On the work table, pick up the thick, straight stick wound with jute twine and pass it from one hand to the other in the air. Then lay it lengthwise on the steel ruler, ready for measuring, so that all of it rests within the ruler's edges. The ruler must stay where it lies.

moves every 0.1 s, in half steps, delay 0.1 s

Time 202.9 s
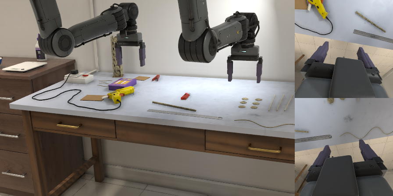C517 R586596594500600500592500461094e534547521 L479585637500600500592500461094e421547569

hold
B505497500
B516491500
B528485500
B534483501
B530485501
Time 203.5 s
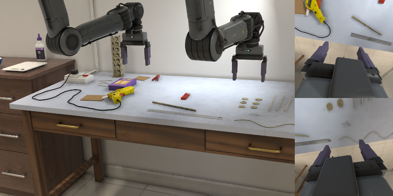C517 R594597600500600500592500461094e540547525 L486585643500600500592500461094e427547573

B516491500
hold
hold
hold
hold
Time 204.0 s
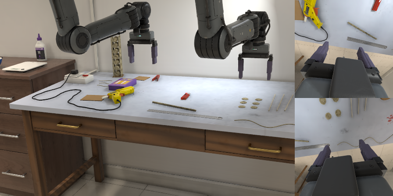C517 R599597605500600500592500461094e547547531 L491585647500600500592500462094e433547579

hold
hold
hold
hold
R480506509500488500460
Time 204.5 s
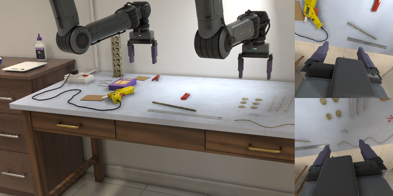C517 R599596605500600500592500461094e547547531 L491585647500600500592500462094e433547579

R457514516500474500460
R435522523500462500460
R425524529500454500500
R419526531500450500460
R415528532500448500472
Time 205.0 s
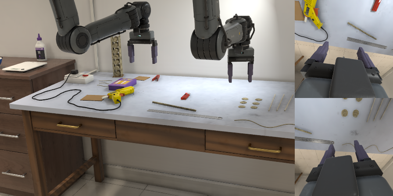C517 R584601611500600500600500493057e543548530 L491585647500600500592500462094e434547579

R411528533501448502500
R411528533501446502500
R412528535500446500500
R415530532500448500500
R418534532501448502500
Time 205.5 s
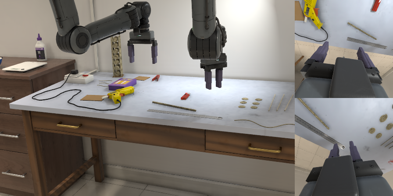C517 R559609620501600499590500543036e541548531 L491585647500600500592500462094e433547579

R419538531501448502500
R428544527501452502500
R441550522500460500500
R457550516500476500500
R468544512
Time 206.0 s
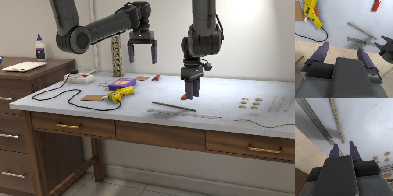C517 R540622627500600499564500577036e541546539 L491585647500600500592500462094e433547579

R480534509
R488524504
R496512502
hold
hold
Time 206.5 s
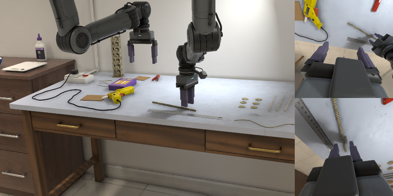C517 R536629629500600499563500578036e541545544 L491585647500600500592500462094e433547579

R498510501
R497520499503498501500
R500522500
R502518499500500500470
R500512500
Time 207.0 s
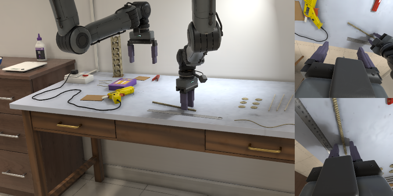C517 R536633628500600501562500578036e542544544 L491585647500600500592500462094e434547579

R498508501
hold
R500502500
hold
hold
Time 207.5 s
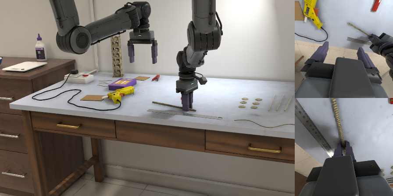C517 R536634629500600500563500578009e542544546 L491585647500600500592500462094e434547579

hold
hold
R500500500500500500497
Le510500490
Le521500484
Le522500486
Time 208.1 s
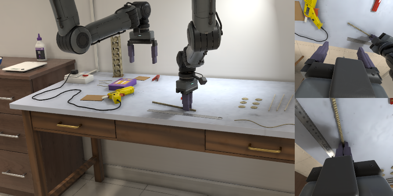C517 R536634629500600500563500578007e542544546 L491585647500600500592500462094e434547579

Le521498489
Le522496491
Le525496491
R500496500 L502502499500504500460
R503488501 L507506496500514500460e514498497
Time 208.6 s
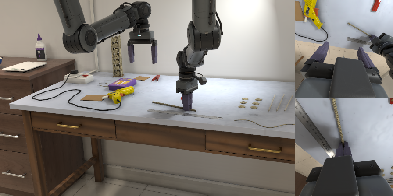C517 R536634629500600500563500578006e542544546 L491585647500600500592500462094e441547575

R504480500500498500500 L513510495500526500460
R504476500500492500500 L520512491500536500500
R504472500500486500500 L522516491500542500460
R505468502500482500500 L524518490500546500471
R507464501500480500500 L524518490500548500500
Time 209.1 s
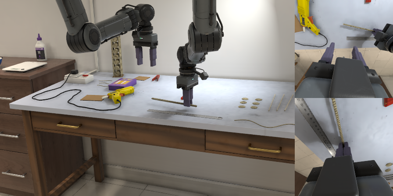C517 R537629629500600501558500581006e542545543 L495588645500600500579500438054e443546575

R512462501500480500500 L526518489500550500500
R513460500499480498500 L526520489500550500500e516494509
R513460502499478498500 L524520490500548500500
R515462503500478500500 L524518490500548500500
R515466503498480501500 L524518490500548500500
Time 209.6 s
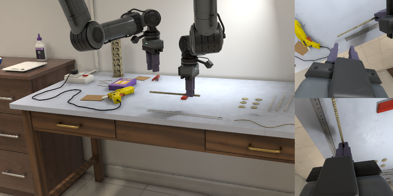C517 R540618629501600501541499591006e543545541 L502593642500600500542501409037e446545578

R516472501498484501500 L525518487499548498500
R517478502500486500500 L526518489499548498500
R517484502500486500500 L522518491500546500500
R517486502500490500500 L519516492500540500500
R513490502500492500500 L515510494500530500500
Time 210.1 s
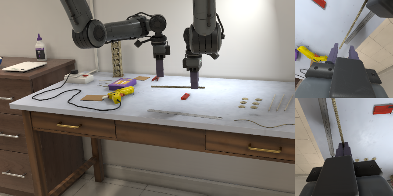C517 R544611629500600500525500597006e542545542 L509599639500600500497500400037e447544583

R510496502 L512508493498522501500
R509498500 L509506495500514500500
hold
hold
hold
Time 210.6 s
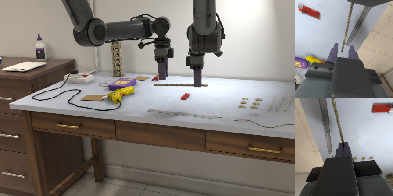C517 R547609630500600500522500598006e542545542 L512601638500600500478500402037e447543586

hold
L510512497
L518524495499500498500
L517528498
L514526497
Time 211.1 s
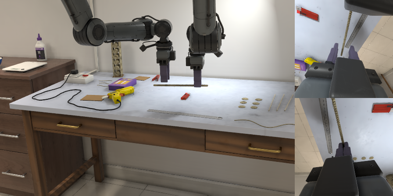C517 R547609630500600500522500598006e542545542 L514604637501600500478500402037e447542588

L512522496
R500500500 L508518498500500500470
L504512500
L502508499
hold
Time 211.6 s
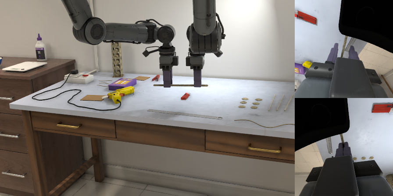C517 R547609630500600500522500598006e542545542 L517609637500600500478500402037e446541592

hold
hold
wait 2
R500500500500500500506
L502500499499500498497
hold
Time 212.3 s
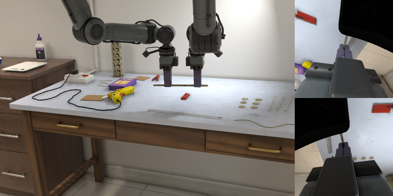C517 R547609630500600500522500598006e542545542 L517609637501600500478500402007e446541592

hold
R500500500500500500530
L500500500500502500506
hold
hold
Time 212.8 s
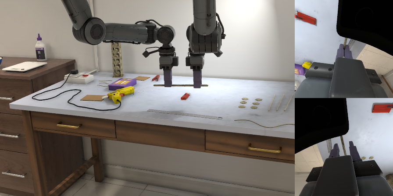C517 R547609630501600500522500598036e543545543 L517610636501600500477500403006e446541592

R500498500 L499502498
R508486498 L501514486500502500500
R518474495 L502528470500506500500
R528466489 L504538452500514500500
R538466487 L505544445500520500500
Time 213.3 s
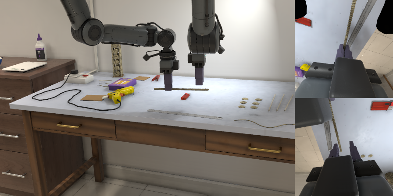C517 R550605629500600500522500598036e541545542 L517614632501600500474500403007e444542592

R546472485 L504550452500520500500
R548476484 L504552469500518500500
R544480486 L502550483500516500500
R539484488 L501546493500512500500
R531490490 L499538498500506500500
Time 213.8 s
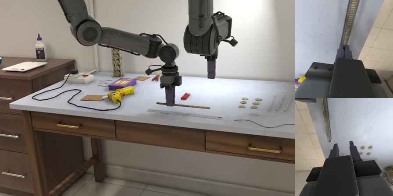C517 R562598625500600500522500598036e539546541 L518628622500600500458500409007e443541594

R524492494 L500528500
R513496495 L501520502
L500512500
L500504500
hold
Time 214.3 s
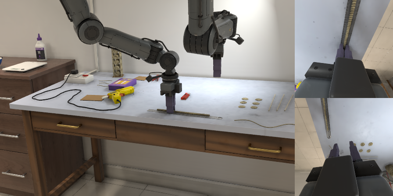C517 R566597623501600500522500598036e539546541 L518634622500600500456500410007e445540596

L500500500
hold
L500500500500500500525
hold
L500500500
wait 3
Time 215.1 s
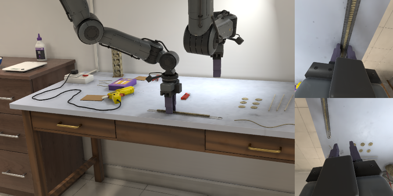C517 R566597623501600500522500598036e539546541 L518634622500600500456500410031e445540596

L500498500
L500482500
L500462500
L500442500
L500428500
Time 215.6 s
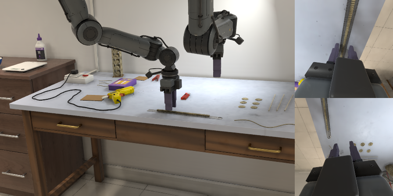C517 R566597623501600500522500598036e539546541 L518628622500600500456500410032e443541596

L500420500
L500422500
L502436499
L500454500
L500476500
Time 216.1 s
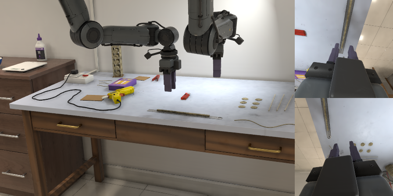C517 R566597623501600500522500598036e539546541 L518608622500600500456500410032e444544586

L500492500
hold
hold
hold
hold
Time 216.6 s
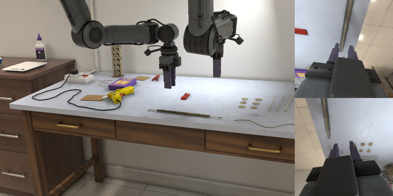C517 R566597623501600500522500598036e539546541 L518606622500600500456500410032e446544584

hold
hold
hold
hold
hold
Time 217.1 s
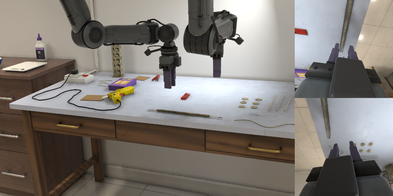C517 R566597623501600500522500598036e539546541 L518606622500600500456500410032e446544584

done
